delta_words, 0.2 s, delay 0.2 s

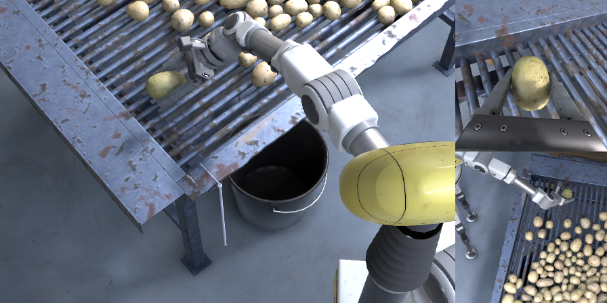R -194 1380 957, -76 64 -13, -20 -4 98, 62. Camera 2154, -3 87 50, 100 3 0

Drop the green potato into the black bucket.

R right 5 up 57 near 2 tipaway 0 close 10
